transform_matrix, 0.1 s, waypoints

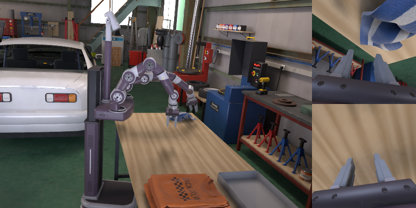R 453 -177 953, 1 0 -100, -100 0 -1, 45. L 668 379 919, 29 35 -89, -78 62 0, 48. Base. Camera 368 -2161 1654, -2 96 -27, 100 4 7
right matrix: 0.004 -1.000 0.012 0.453 -1.000 -0.004 -0.003 -0.177 0.003 -0.012 -1.000 0.953; gripper: 0.045
left matrix: -0.553 -0.783 0.286 0.668 -0.698 0.622 0.354 0.379 -0.456 -0.004 -0.890 0.919; gripper: 0.048
base: 0.000 0.000 0.000

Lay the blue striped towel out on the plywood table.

right matrix: 0.004 -1.000 0.011 0.453 -1.000 -0.004 -0.003 -0.178 0.003 -0.011 -1.000 0.953
left matrix: -0.569 -0.764 0.305 0.689 -0.665 0.645 0.376 0.402 -0.484 0.011 -0.875 0.865
base: 0.000 0.000 -0.001
